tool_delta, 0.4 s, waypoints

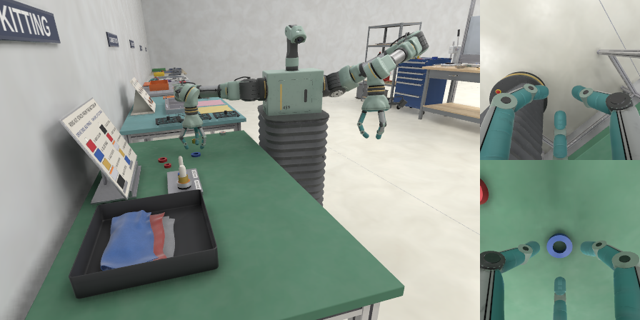R -234 426 1309, 0 100 0, 90 0 44, 64, tips 0 -40 147, 34 20 147, -35 20 147. L 501 341 1072, 1 99 -17, 6 -17 -98, 38, tips 0 27 146, 23 -13 146, -23 -13 146. Base. Camera 481, -2 37 93, 100 5 0

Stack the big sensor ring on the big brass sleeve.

R501496540500500499501t500500500i500500500m500500500 L500500500500500500501t500501500i500500500m500500500 B500500500
